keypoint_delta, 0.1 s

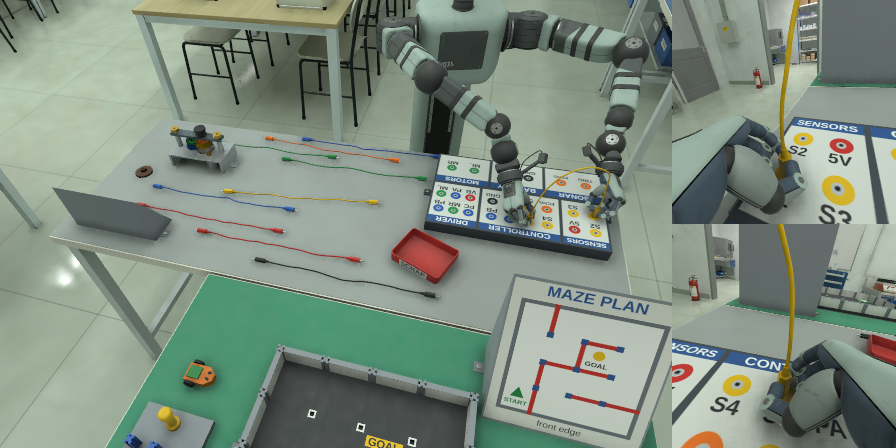R 462 888 816, 53 75 -41, -51 -10 -85, 0, tips 20 30 87, 15 49 91, 5 37 53, -9 36 47. L 627 881 827, -58 72 -39, -47 10 88, 1, tips 19 -29 88, 16 -48 91, 5 -38 53, -9 -36 47. Base. Camera 925, -4 73 69, 100 5 0

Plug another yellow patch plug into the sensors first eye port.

R501499498496502501501503508t499501500i501497499m500500500r500500500 L502500499503501499499503507t500499500i500502499m500500500r500500500 B500500500
